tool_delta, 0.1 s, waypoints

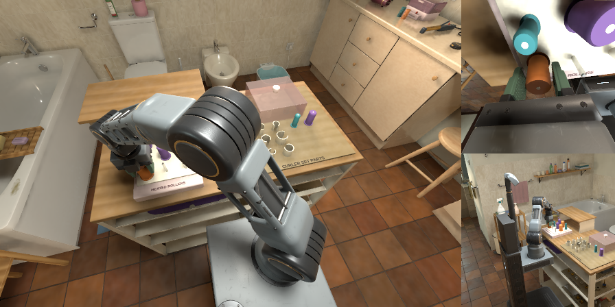R -285 533 314, 0 100 0, 97 0 24, 46. Base. Camera 620, 0 82 57, 100 0 0

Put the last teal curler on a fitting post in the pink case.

R501504457501500501500 B500500500
